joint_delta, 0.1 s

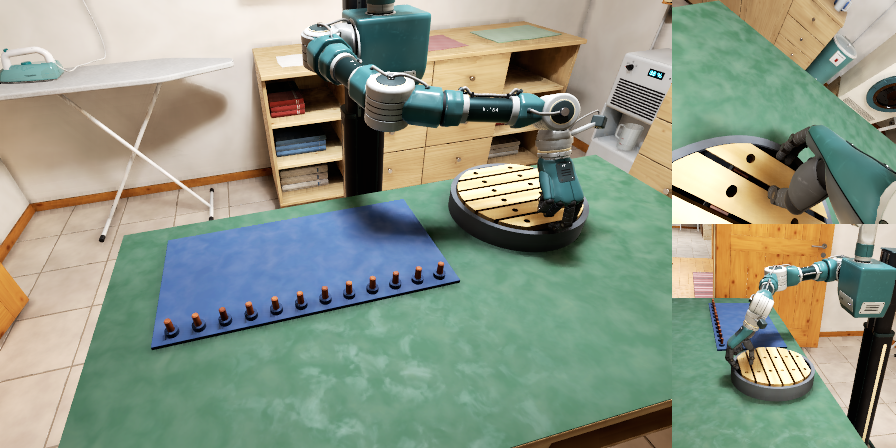R joints 84 -8 -91 63 62 -79 76, 577 218 70, -22 4 -97, 97 -3 -22, 36, tips 15 18 125, 24 69 126, 7 70 126, -10 43 56, -22 42 51. Torso joints 655. Base. Camera 1127 -379 586, -78 17 -61, 24 97 -4

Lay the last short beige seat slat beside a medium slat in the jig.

R516505513511508484496510t500497500i500508500m500506500r500500503l500498503
